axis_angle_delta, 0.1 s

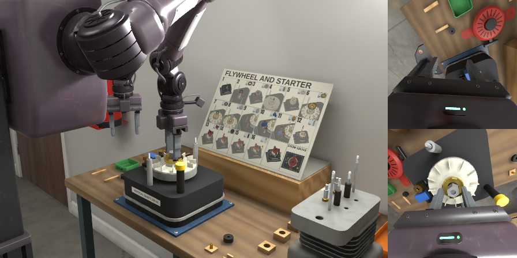R 418 -3 178, 0 0 -100, -32 -95 0, 42. L 399 209 198, 0 0 -100, 86 -51 0, 68. Base. Camera -332 -818 598, 68 66 -30, 70 -72 0

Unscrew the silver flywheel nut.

right position: 0.0 -0.1 0.0; rotation: 0.00 0.00 -1.00 23.0
left position: 0.0 0.0 0.0
base: 0.0 0.0 0.0
